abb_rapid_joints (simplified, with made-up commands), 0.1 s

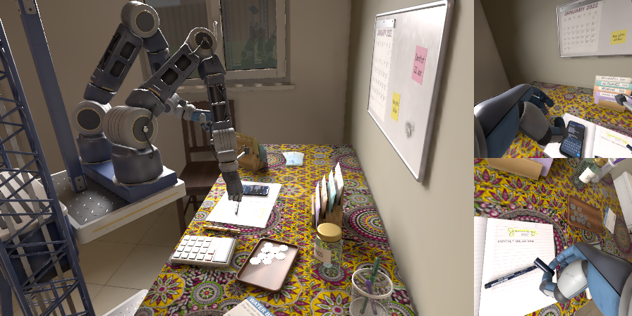R joints -9 53 -35 141 113 18 -14, 468 -263 78, 19 41 -90, -36 -82 -45, 3, tips 15 25 91, 16 45 92, 5 37 56, -9 35 50. L joints -35 30 -27 144 -47 -65 71, 575 -78 272, -4 -72 -69, -97 18 -14, 14, tips 14 -20 90, 14 -58 91, 5 -37 62, -9 -34 56. Torso joints 596. Camera -190 -968 612, 65 67 -37, 70 -72 -7
T_ROB_R: MoveAbsJ [-8.7,52.7,-34.5,141.5,112.8,17.8,-14.3], v10, fine, tool0;
T_ROB_R: g_MoveTo 2.8;
T_ROB_R: Set_thumb [14.9,25.2,90.9];
T_ROB_R: Set_index [15.7,44.7,91.6];
T_ROB_R: Set_middle [5.4,36.6,55.7];
T_ROB_R: Set_ring [-8.6,34.7,50.0];
T_ROB_L: MoveAbsJ [-34.6,30.3,-27.5,143.7,-47.2,-65.0,70.6], v10, fine, tool0;
T_ROB_L: g_MoveTo 14.4;
T_ROB_L: Set_thumb [13.9,-20.4,90.4];
T_ROB_L: Set_index [14.1,-58.2,91.4];
T_ROB_L: Set_middle [5.3,-36.5,62.2];
T_ROB_L: Set_ring [-8.6,-33.8,55.7];
Set_torso [596.5];

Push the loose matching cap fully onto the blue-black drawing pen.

T_ROB_R: MoveAbsJ [-8.7,56.3,-43.0,142.2,115.9,30.6,-29.9], v400, fine, tool0;
T_ROB_R: g_MoveTo 0.0;
T_ROB_R: Set_thumb [14.8,26.5,89.4];
T_ROB_R: Set_index [15.9,42.3,90.5];
T_ROB_R: Set_middle [5.4,36.6,56.4];
T_ROB_R: Set_ring [-8.6,34.2,50.2];
T_ROB_L: MoveAbsJ [-37.6,36.4,-25.6,141.6,-45.8,-65.6,65.1], v300, fine, tool0;
T_ROB_L: g_MoveTo 14.2;
T_ROB_L: Set_thumb [13.9,-20.2,90.5];
T_ROB_L: Set_index [13.6,-58.3,91.4];
T_ROB_L: Set_middle [5.3,-36.6,62.3];
T_ROB_L: Set_ring [-8.6,-33.8,55.8];
